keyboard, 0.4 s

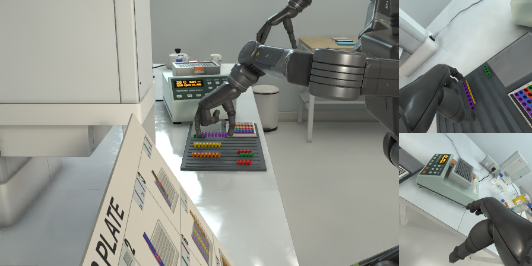R 266 220 1630, 0 100 0, -100 0 4, 96, tips 15 -12 123, 21 106 124, 4 106 125, -13 107 122, -28 104 102. L 35 380 1176, 0 100 0, 100 0 -5, 45, tips 15 -5 124, 15 -88 125, 6 -43 69, -10 -41 61, -21 -40 56. Base. Camera 1280, 0 31 95, 100 1 0

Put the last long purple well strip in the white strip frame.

R> w1 L> d46 f1 w82 x15
